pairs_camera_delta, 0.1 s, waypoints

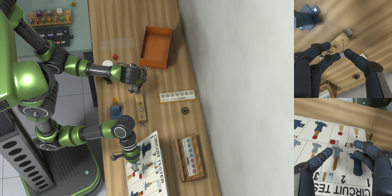R -70 271 1662, -4 45 89, -41 -82 39, 42, tips 0 -30 145, 12 29 147, -12 29 146. L -43 -53 1941, -3 45 89, 59 -71 38, 15, tips 0 11 145, 12 -32 147, -12 -11 147. Camera 2705, 4 -45 -89

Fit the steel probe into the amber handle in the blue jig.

R: position x=+0 y=+0 z=+0 grip=-1 thumb thumb_x=+0 thumb_y=+0 thumb_z=+0 index index_x=+0 index_y=+1 index_z=+0 middle middle_x=+0 middle_y=+0 middle_z=+0 | L: position x=-47 y=-10 z=-87 rotation rx=+0.0 ry=-0.3 rz=+0.0 grip=-14 thumb thumb_x=+0 thumb_y=-4 thumb_z=-1 index index_x=+0 index_y=+0 index_z=+0 middle middle_x=+0 middle_y=+5 middle_z=-2
